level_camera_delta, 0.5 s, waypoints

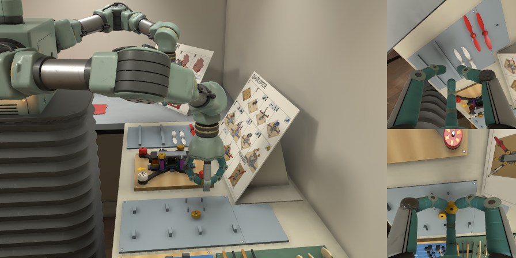R 41 523 914, 1 100 0, 88 -1 -47, 17, tips 0 -17 131, 15 8 132, -15 7 131. L -87 441 1400, 0 100 0, 100 0 7, 25, tips 0 21 147, 18 -10 147, -18 -10 146. Base. Camera 572, 1 37 93, 100 -2 0

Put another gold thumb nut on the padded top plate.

R412475630500420501485t500505497i491495494m508496495 L500500501500500500501t500500500i500500499m500500500 B500500500
